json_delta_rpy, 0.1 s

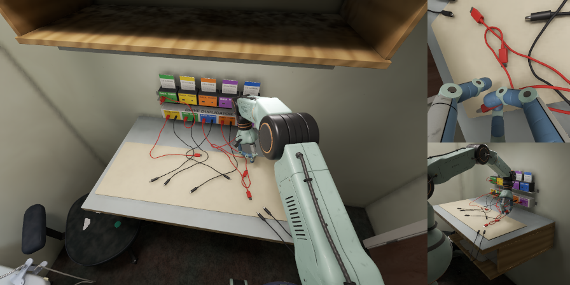R 534 125 885, -40 -25 -88, 75 46 -47, 18, tips 0 -21 147, -8 -9 126, -17 8 148. Base. Head 8 50. Camera 46 221 1554, 64 9 -77, 14 -99 0

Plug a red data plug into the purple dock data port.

{"arm": {"position": {"x": -8.2, "y": -12.5, "z": 3.2}, "grip": 0.03}}
